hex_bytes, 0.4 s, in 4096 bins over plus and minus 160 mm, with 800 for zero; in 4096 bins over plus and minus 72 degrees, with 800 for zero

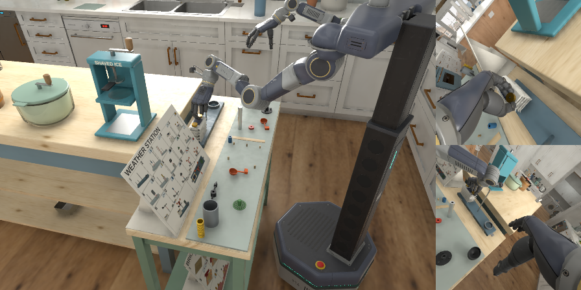R 198 587 1578, -17 98 -3, -97 -17 -20, 96, tips 15 -12 123, 21 106 124, 4 106 125, -13 107 122, -28 104 102. L -103 788 1268, 0 100 0, 51 1 86, 19, tips 15 -30 125, 24 -65 126, 7 -64 126, -10 -40 66, -22 -39 59. Base. Camera 1705, -1 61 80, 100 2 0

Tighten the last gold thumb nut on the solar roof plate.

7FE8008028008008000008008008008008008008008008008008008008008008007F98018027FA7FEB2AFD58216F777D7E78927C77F48847C58018027C38117FF7CA800800800
